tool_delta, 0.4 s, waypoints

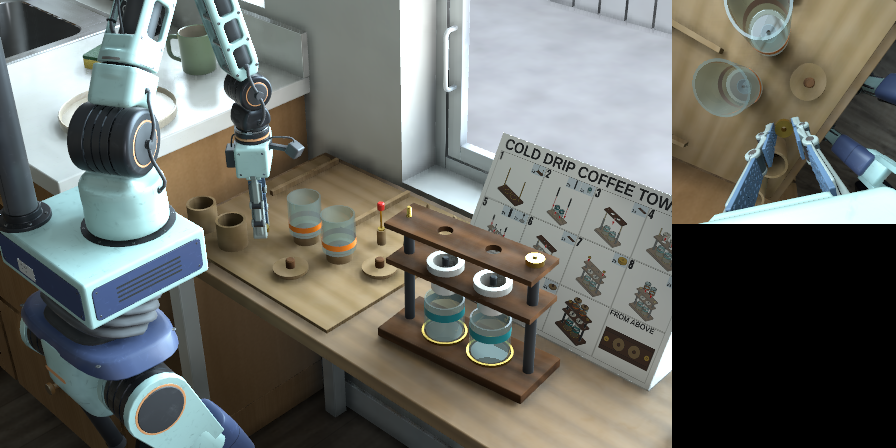R -191 1060 1731, 0 100 0, -3 0 -100, 29. Base. Camera 1881, -2 53 85, 100 4 0

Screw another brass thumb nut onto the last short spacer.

R575544407500500455488
